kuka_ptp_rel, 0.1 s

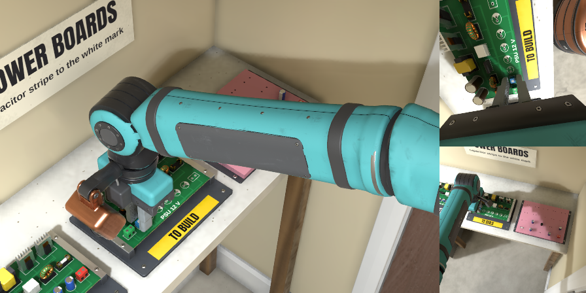R joints -16 9 102 0 69 -82, 703 181 30, 0 0 -100, -99 -14 0, 17. Camera 173 539 873, 48 -48 -73, -68 -73 3

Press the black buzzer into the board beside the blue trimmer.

PTP_REL {A1 0.94, A2 -0.21, A3 -0.09, A4 0.01, A5 0.31, A6 -0.95}
